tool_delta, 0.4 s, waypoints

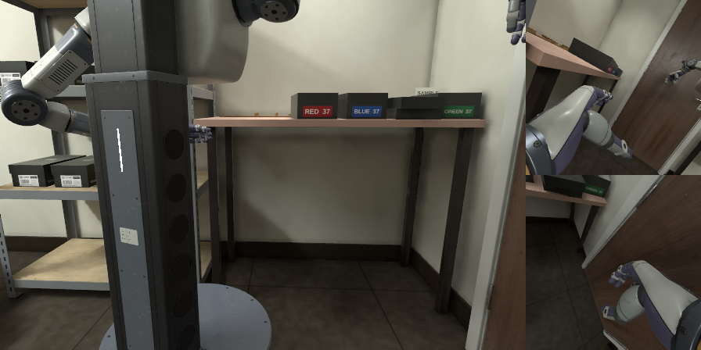R 508 -153 645, -17 98 -12, 80 21 57, 43, tips 15 18 124, 24 76 125, 6 76 125, -10 40 67, -21 39 60. L -226 90 985, 74 23 -63, -67 34 -66, 96, tips 15 12 123, 21 -106 124, 4 -106 125, -13 -107 122, -28 -104 102. Base. Camera 854, 0 21 98, 100 0 0

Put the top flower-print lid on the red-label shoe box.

R473542491488460484501t500500500i500500500m500500500r500500500l500500500 L500500500 B500500500
